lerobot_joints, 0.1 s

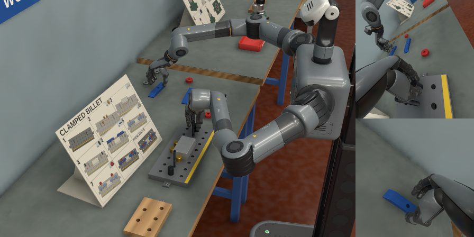R joints 65 66 -67 69 -113 53 -140, 706 -333 901, 0 -1 -100, 96 -28 0, 46, tips 17 16 123, 26 78 125, 6 78 125, -15 78 121. L joints 57 56 -64 124 69 -53 8, 479 -11 909, 1 -2 -100, -33 94 -2, 13, tips 18 -33 123, 25 -62 124, 6 -62 124, -13 -56 121. Torso joints 619. Camera 266 1570 2025, 15 -81 -56, -98 -18 -1
{"right_j1.pos": 65.5, "right_j2.pos": 66.2, "right_j3.pos": -66.9, "right_j4.pos": 68.5, "right_j5.pos": -112.9, "right_j6.pos": 53.1, "right_j7.pos": -139.8, "right_grip.pos": 48, "right_thumb_x.pos": 17.0, "right_thumb_y.pos": 15.8, "right_thumb_z.pos": 123.1, "right_index_x.pos": 26.4, "right_index_y.pos": 78.0, "right_index_z.pos": 124.5, "right_middle_x.pos": 5.6, "right_middle_y.pos": 78.3, "right_middle_z.pos": 124.6, "right_ring_x.pos": -15.4, "right_ring_y.pos": 78.1, "right_ring_z.pos": 120.9, "left_j1.pos": 56.5, "left_j2.pos": 56.0, "left_j3.pos": -63.6, "left_j4.pos": 124.5, "left_j5.pos": 69.2, "left_j6.pos": -52.6, "left_j7.pos": 8.2, "left_grip.pos": 13, "left_thumb_x.pos": 17.5, "left_thumb_y.pos": -32.9, "left_thumb_z.pos": 122.7, "left_index_x.pos": 24.9, "left_index_y.pos": -62.0, "left_index_z.pos": 124.4, "left_middle_x.pos": 5.6, "left_middle_y.pos": -62.3, "left_middle_z.pos": 124.2, "left_ring_x.pos": -13.4, "left_ring_y.pos": -56.5, "left_ring_z.pos": 120.6, "t1.pos": 619.1}

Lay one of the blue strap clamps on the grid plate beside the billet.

{"right_j1.pos": 65.0, "right_j2.pos": 65.7, "right_j3.pos": -67.1, "right_j4.pos": 68.0, "right_j5.pos": -113.2, "right_j6.pos": 52.4, "right_j7.pos": -139.6, "right_grip.pos": 45, "right_thumb_x.pos": 17.0, "right_thumb_y.pos": 18.8, "right_thumb_z.pos": 123.1, "right_index_x.pos": 26.4, "right_index_y.pos": 76.0, "right_index_z.pos": 124.5, "right_middle_x.pos": 5.6, "right_middle_y.pos": 75.2, "right_middle_z.pos": 124.6, "right_ring_x.pos": -15.4, "right_ring_y.pos": 75.1, "right_ring_z.pos": 120.9, "left_j1.pos": 56.5, "left_j2.pos": 55.9, "left_j3.pos": -63.7, "left_j4.pos": 124.3, "left_j5.pos": 69.3, "left_j6.pos": -52.5, "left_j7.pos": 8.1, "left_grip.pos": 0, "left_thumb_x.pos": 19.5, "left_thumb_y.pos": -47.9, "left_thumb_z.pos": 117.7, "left_index_x.pos": 23.9, "left_index_y.pos": -52.0, "left_index_z.pos": 121.4, "left_middle_x.pos": 5.6, "left_middle_y.pos": -56.3, "left_middle_z.pos": 122.2, "left_ring_x.pos": -13.6, "left_ring_y.pos": -56.4, "left_ring_z.pos": 120.6, "t1.pos": 618.9}
